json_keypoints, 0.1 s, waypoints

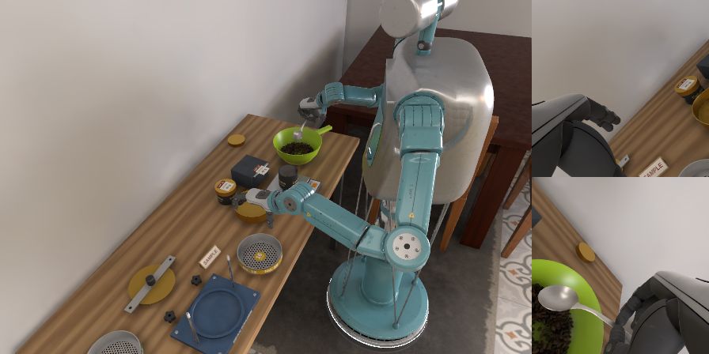R 387 -307 186, 5 -28 -96, 91 -38 16, 0, tips 18 37 106, 19 55 109, 6 42 71. L 452 329 248, 28 -10 -95, -90 32 -30, 96, tips 15 12 123, 21 -106 124, 4 -106 125. Base. Camera 189 1081 1076, 21 -73 -65, -97 -23 -6
{"right": {"points": [380.9, -274.3, 301.2, 377.6, -303.5, 184.4, 395.8, -311.2, 187.6], "thumb": [18.3, 37.2, 105.9], "index": [18.8, 54.7, 108.6], "middle": [5.8, 42.3, 71.2]}, "left": {"points": [418.6, 340.7, 362.5, 400.3, 347.2, 230.6, 504.5, 309.9, 265.3], "thumb": [15.2, 12.0, 123.1], "index": [21.2, -105.7, 124.2], "middle": [4.1, -106.2, 125.3]}, "base": [0.0, 0.0, 0.000]}

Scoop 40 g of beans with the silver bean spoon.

{"right": {"points": [378.5, -333.4, 286.3, 366.7, -347.3, 167.2, 383.2, -359.3, 168.8], "thumb": [18.5, 39.4, 104.9], "index": [19.1, 52.2, 107.3], "middle": [5.8, 42.5, 71.5]}, "left": {"points": [418.8, 341.0, 363.3, 399.6, 348.1, 231.6, 504.1, 310.8, 265.4]}, "base": [0.0, 0.2, 0.000]}
